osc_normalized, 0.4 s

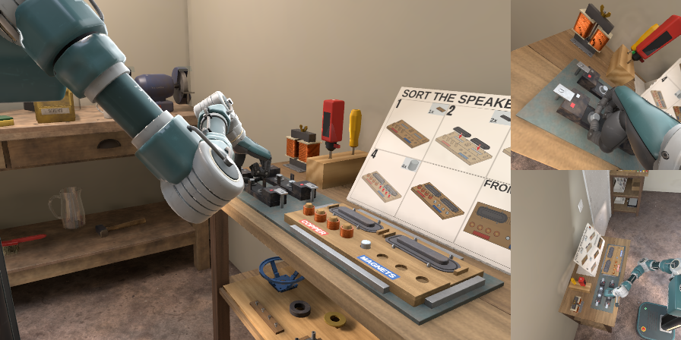R 502 14 20, 1 0 -100, 100 -1 1, 3, tips 18 33 106, 18 59 108, 6 44 71, -10 40 63, -21 39 57. Base. Camera 58 -802 334, 46 84 -28, 88 -48 0

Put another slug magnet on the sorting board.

[-0.001, 0.004, 0.020, 0.000, 0.000, 0.000, 1.00, 0.000, 0.000, 0.000, -0.002, -0.008, -0.006, 0.000, 0.000, -0.019, 0.001, 0.000, -0.017, -0.004, 0.002, -0.014, 0.000, 0.000, 0.000]
